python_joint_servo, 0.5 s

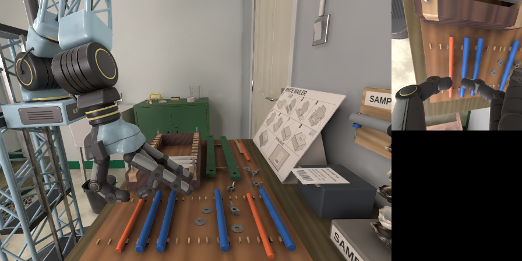R joints 27 38 -28 121 60 28 -98, 466 -424 67, 19 -2 -98, 98 -8 19, 16, tips 0 -21 158, 30 123 159, 0 18 160, -30 125 157. Torso joints 566. Camera 595 -820 322, 3 96 -27, 100 -4 -5
arm.servo_j([0.469, 0.665, -0.486, 2.116, 1.046, 0.497, -1.718])
arm.gripper.move(0.016)
arm.move_thumb(0.000, -0.021, 0.158)
arm.move_index(0.030, 0.123, 0.159)
arm.move_middle(0.000, 0.018, 0.160)
arm.move_ring(-0.030, 0.125, 0.157)
torso.move(0.566)

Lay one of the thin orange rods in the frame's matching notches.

arm.servo_j([0.483, 0.661, -0.476, 2.125, 1.055, 0.489, -1.742])
arm.move_thumb(0.000, -0.021, 0.157)
arm.move_index(0.030, 0.125, 0.156)
arm.move_middle(0.000, 0.019, 0.160)
arm.move_ring(-0.030, 0.125, 0.156)
